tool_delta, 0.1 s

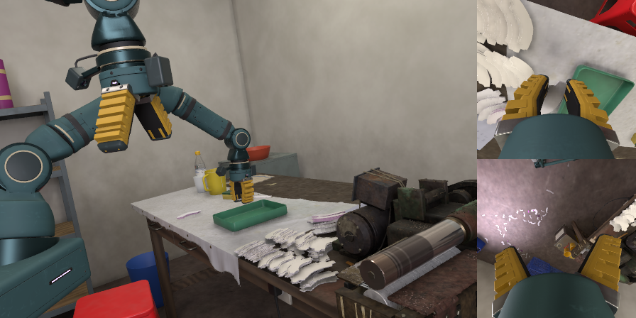R -136 24 490, 0 100 0, 23 0 97, 87. L -32 285 1177, -7 100 -5, -60 0 80, 26. Camera 1132, -2 13 99, 99 16 0

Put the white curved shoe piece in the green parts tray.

R500500501 L488552515500501498494
